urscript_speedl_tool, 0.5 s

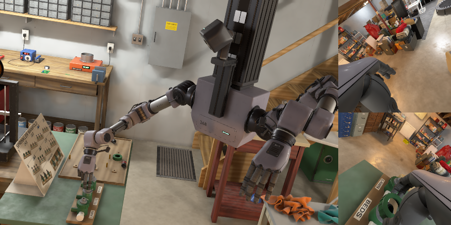R -230 1030 1577, 0 100 0, 1 0 -100, 50, tips 15 14 124, 23 80 126, 5 80 125, -12 43 56, -28 40 51. L 322 514 880, 0 100 0, 63 0 78, 96, tips 15 12 123, 26 -105 124, 5 -106 125, -16 -106 122, -40 -102 103. Base. Camera 1148, 6 36 93, 99 -16 0

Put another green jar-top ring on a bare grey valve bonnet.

speedl(in_tool([-0.001, -0.001, 0.050, 0.00, 0.00, 0.00]), a=5) # right
rq_move(160) # right
set_thumb([0.000, 0.000, 0.000]) # right
set_index([0.000, 0.000, 0.000]) # right
set_middle([0.000, 0.000, 0.000]) # right
set_ring([0.000, 0.000, 0.000]) # right
set_little([0.000, 0.000, 0.000]) # right
speedl(in_tool([0.000, 0.000, 0.000, 0.00, 0.00, 0.00]), a=5) # left
rq_move(0) # left
set_thumb([0.000, 0.000, 0.000]) # left
set_index([0.000, 0.000, 0.000]) # left
set_middle([0.000, 0.000, 0.000]) # left
set_ring([0.000, 0.000, 0.000]) # left
set_little([0.000, 0.000, 0.000]) # left
set_base([0.000, 0.000, 0.000])
